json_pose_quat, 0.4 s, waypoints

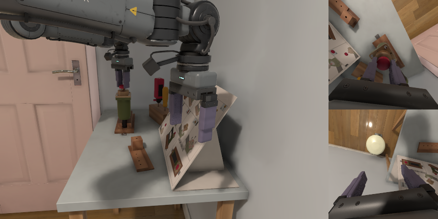R 253 -240 239, 0 0 -100, 0 100 0, 94. L 312 338 222, 0 0 -100, -37 93 0, 35. Base. Camera -11 -576 414, 49 82 -31, 86 -51 2
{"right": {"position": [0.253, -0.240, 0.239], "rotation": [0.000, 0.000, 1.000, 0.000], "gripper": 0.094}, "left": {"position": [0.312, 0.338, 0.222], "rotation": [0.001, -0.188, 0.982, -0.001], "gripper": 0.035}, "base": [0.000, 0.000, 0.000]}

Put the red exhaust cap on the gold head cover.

{"right": {"position": [0.253, -0.241, 0.240]}, "left": {"position": [0.312, 0.338, 0.214], "rotation": [-0.003, -0.188, 0.982, 0.000], "gripper": 0.026}}
